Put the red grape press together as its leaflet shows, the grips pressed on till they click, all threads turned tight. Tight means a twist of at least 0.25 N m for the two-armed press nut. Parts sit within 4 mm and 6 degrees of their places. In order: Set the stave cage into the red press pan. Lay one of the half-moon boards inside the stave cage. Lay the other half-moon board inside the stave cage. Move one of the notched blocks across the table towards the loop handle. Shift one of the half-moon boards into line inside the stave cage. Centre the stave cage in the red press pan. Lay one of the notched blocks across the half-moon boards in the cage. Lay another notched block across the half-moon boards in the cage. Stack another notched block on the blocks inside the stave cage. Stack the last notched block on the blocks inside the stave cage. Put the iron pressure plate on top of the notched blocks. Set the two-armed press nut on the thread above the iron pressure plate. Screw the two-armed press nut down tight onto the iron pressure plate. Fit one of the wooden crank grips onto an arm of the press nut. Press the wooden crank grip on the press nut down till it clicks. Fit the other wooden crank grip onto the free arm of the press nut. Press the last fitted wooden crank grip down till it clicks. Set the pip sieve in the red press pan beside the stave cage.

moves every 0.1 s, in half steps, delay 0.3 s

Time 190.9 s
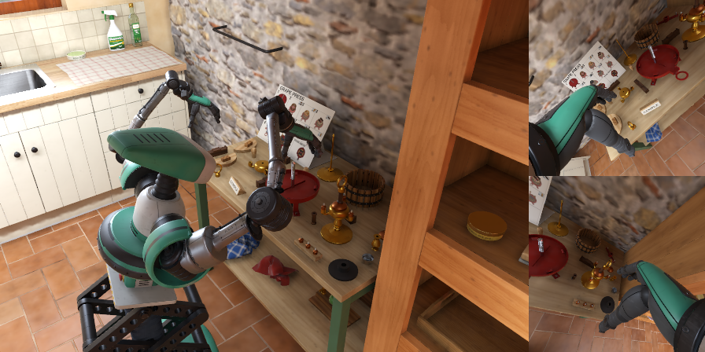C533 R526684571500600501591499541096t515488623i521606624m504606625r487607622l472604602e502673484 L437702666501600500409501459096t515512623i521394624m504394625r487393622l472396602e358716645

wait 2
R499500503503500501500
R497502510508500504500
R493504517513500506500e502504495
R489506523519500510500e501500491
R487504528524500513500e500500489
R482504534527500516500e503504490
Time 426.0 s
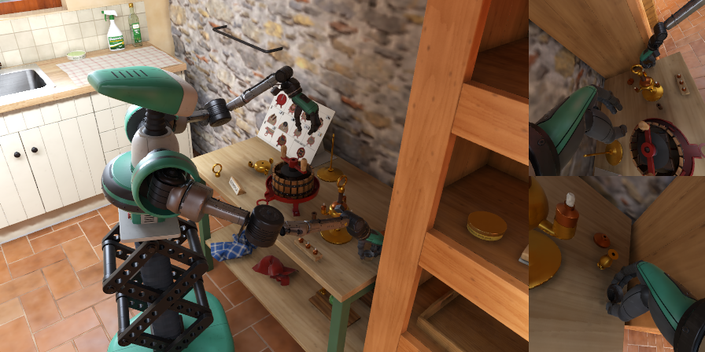C533 R589771553500600500590500543034t515522624i524570625m506570625r491541557l479541552e498701498 L537694636500600500413500550029t515475625i524431625m507431625r490460566l478461560e450693669

R380468502501442502500
R378468503501440502500
R379468505501440504500
R380470508499438504500
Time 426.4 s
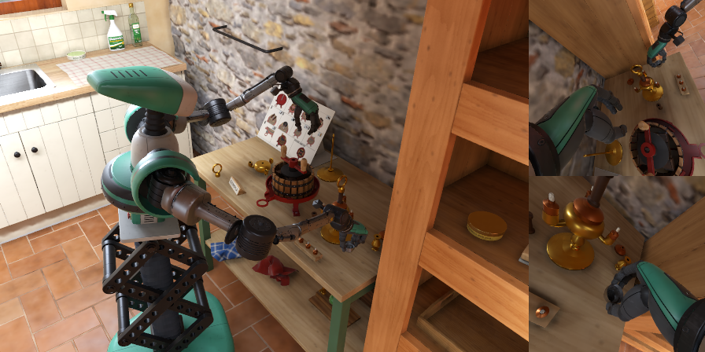C533 R570763552501600499576499566034t515522624i524570625m506570625r490542556l478541551e493696482 L536694636500600500413500550029t515475625i524431625m507431625r490460566l478461560e450693669

R381472518499438503500
R383474529501438502500
R389476546501440502500e499492496
R394478561501440504500
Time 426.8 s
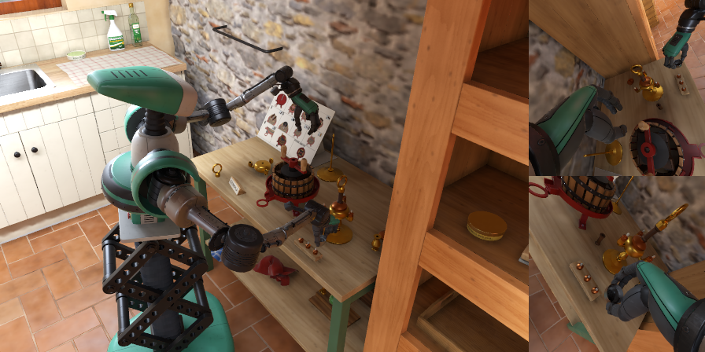C533 R545757554501600499540500592034t515522624i524570625m506570625r490542556l478541551e485693469 L536694636500600500413500550029t515475625i524431625m507431625r490460566l478461560e450693669

R406482577501438502500
R417488591501438502500
R431494600499440503500
R443498609501440502500e558518605
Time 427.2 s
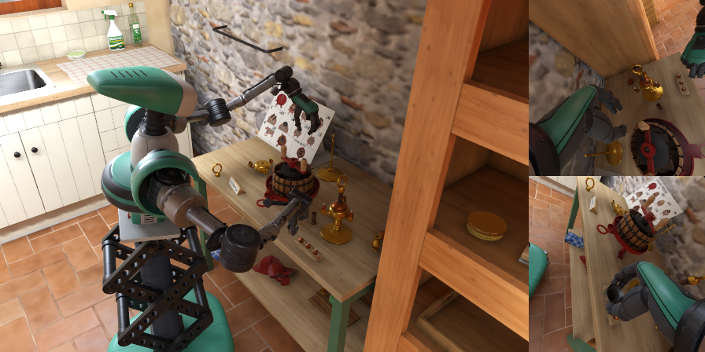C533 R519751567502600500491501600034t515522624i524570625m506570625r490542556l478541551e485692470 L536694636500600500413500550029t515475625i524431625m507431625r490460566l478461560e450693669

R456500615500440500500
R463502617500442500500
R465504618502442499500
R467504618502442499500e513508652
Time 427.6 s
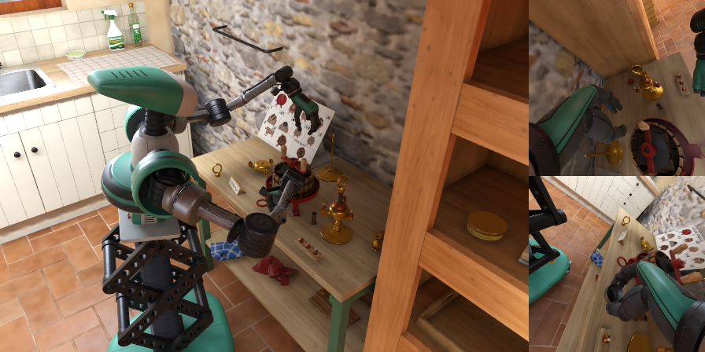C533 R508751587501600500453501588034t515522624i524570625m506570625r490542556l478541551e494696484 L536694636500600500413500549029t515475625i524431625m507431625r490460566l478461560e450693669

R467506616502450499500e497502649
R468512609502460499500e482502640
R477530574500476500500
R488540538500488500500
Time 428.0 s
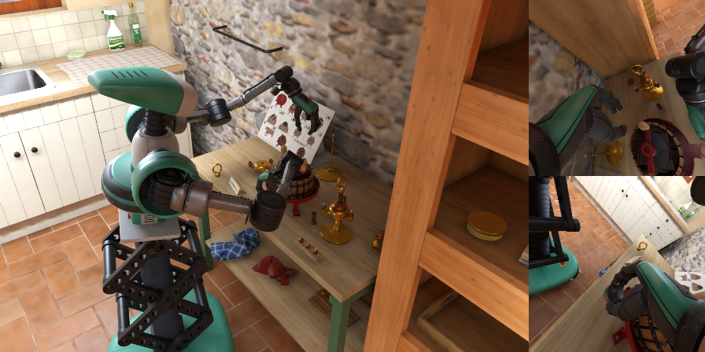C533 R501752612501600500421501561034t515522624i524570625m506570625r490542556l478541551e501699516 L537694636500600500413500549029t515475625i524431625m507431625r490460566l478461560e450693669

R498530511
R500510500
hold
hold
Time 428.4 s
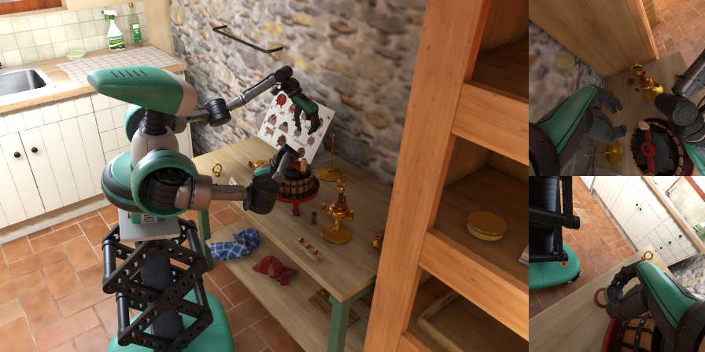C533 R496758626501600500412501547033t515522624i524570625m506570625r490542556l478541551e496701538 L536694636500600500413500549029t515475625i524431625m507431625r490460566l478461560e450693669

hold
hold
hold
R499506503499500498500
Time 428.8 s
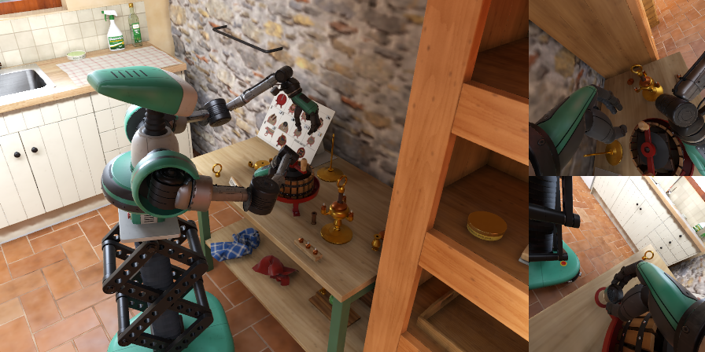C533 R497759626501600500412501547033t515522624i524570625m506570625r490542556l478541551e496702538 L536694636500600500413500550029t515475625i524431625m507431625r490460566l478461560e450693669

R498514505
R495520504
R498522501
R500522500
R500520500
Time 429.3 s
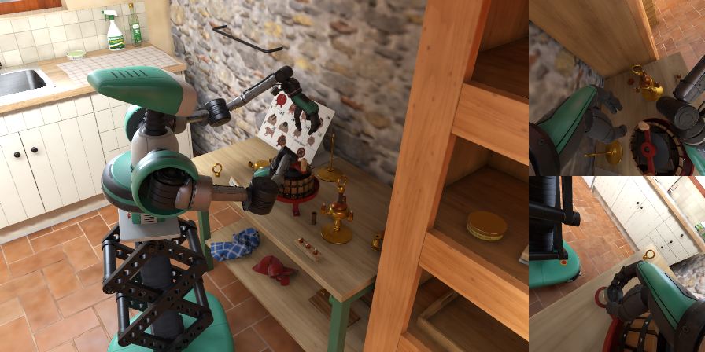C533 R496761626502600500412502547033t515522624i524570625m506570625r490542556l478541551e496702539 L536694636500600500413500549029t515475625i524431625m507431625r490460566l478461560e450693669

R499516498
R499514498
R500514500
R498512501
